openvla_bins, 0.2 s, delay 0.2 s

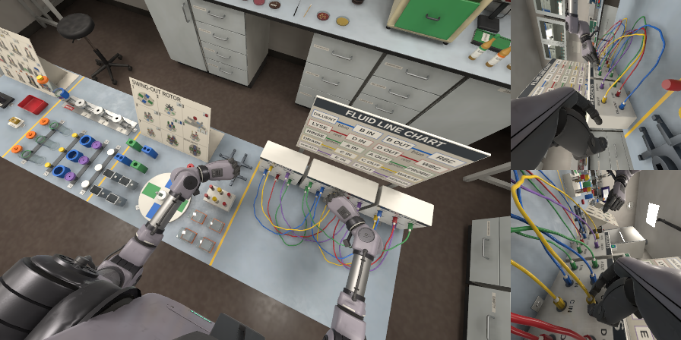R 335 115 817, 26 -40 88, -82 -57 -2, 0, tips 13 36 124, 21 57 125, 5 45 62, -12 43 55, -28 40 51. L -93 -14 821, 31 -36 88, -95 -13 28, 11, tips 15 -28 125, 22 -65 125, 5 -44 74, -11 -40 66, -27 -38 59. Base. Camera 926, 0 -36 -93

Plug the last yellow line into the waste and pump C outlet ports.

129 125 128 128 128 128 0 128 128 128 128 128 127 128 128 128 128 128 128 128 128 128 128 128 128 128 128 128 29 128 128 128 128 128 128 128 128 128 128 128 128 128 128 128 128 128 128
